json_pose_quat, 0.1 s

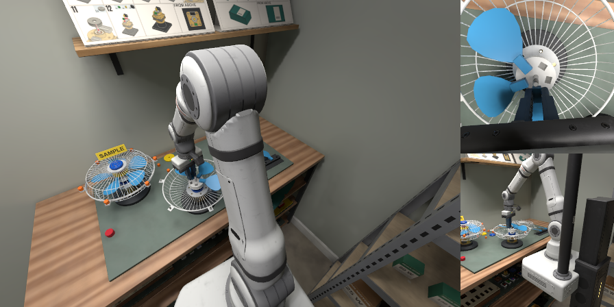R 497 29 151, 0 0 -100, -35 94 0, 13. Base. Camera -3 111 707, 66 -35 -67, -47 -88 0
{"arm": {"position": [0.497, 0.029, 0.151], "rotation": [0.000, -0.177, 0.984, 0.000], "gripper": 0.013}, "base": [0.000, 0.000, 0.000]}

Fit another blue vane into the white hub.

{"arm": {"gripper": 0.028}}
